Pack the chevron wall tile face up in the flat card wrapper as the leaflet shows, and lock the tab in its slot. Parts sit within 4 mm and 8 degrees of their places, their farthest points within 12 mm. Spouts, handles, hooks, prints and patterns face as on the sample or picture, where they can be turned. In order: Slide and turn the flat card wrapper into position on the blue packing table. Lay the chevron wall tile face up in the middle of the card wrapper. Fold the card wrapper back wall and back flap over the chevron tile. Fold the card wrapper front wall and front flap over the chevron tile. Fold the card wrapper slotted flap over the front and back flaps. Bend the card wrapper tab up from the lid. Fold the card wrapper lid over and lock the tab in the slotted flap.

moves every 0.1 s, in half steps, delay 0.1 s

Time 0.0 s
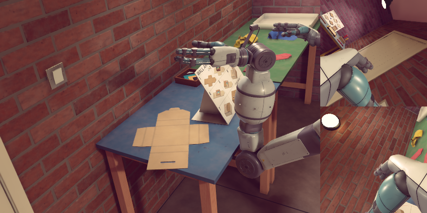C528 R629629639401486503503501600119t521486652i530630654m506630655e731738587 L513594517411486544543508590119t521513652i530370654m506370654e568720516

hold
L495508491504498503500e491512475
L487518480508496507500e482528437
L475532463515492515500e493550408
L469544447520490521500e521570400
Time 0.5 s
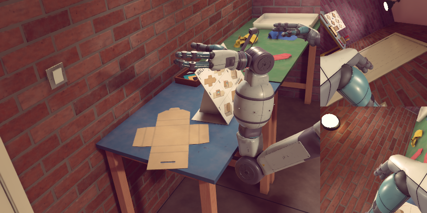C528 R629629639401486503503501600119t521486652i530630654m506630655e731738588 L511596514411481542541506591119t521514652i530370654m506370654e566723510

L468550438521490525500e543580395
L474548436519490531500e551576388
L483544439515494535500e553570384
L487542443508498536500e555562383
